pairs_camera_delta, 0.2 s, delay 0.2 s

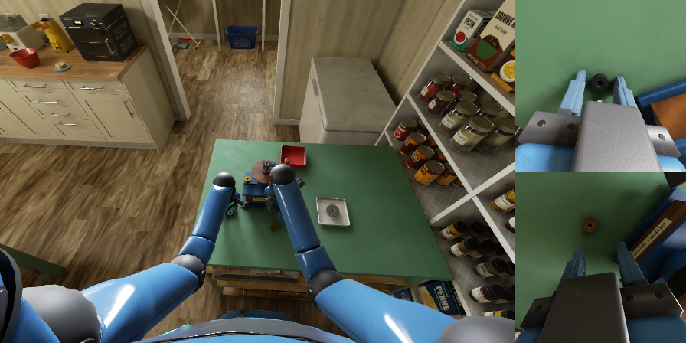R 71 151 830, -2 61 79, -63 -62 46, 49. L -118 178 941, -1 62 79, 66 -59 46, 44. Base. Camera 864, 0 -61 -79

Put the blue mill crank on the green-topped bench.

R: position x=-2 y=-105 z=-56 rotation rx=+9.2 ry=+5.8 rz=+19.3 | L: position x=+0 y=+0 z=+0 | base forward=+0 left=+0 turn_left=+0.0
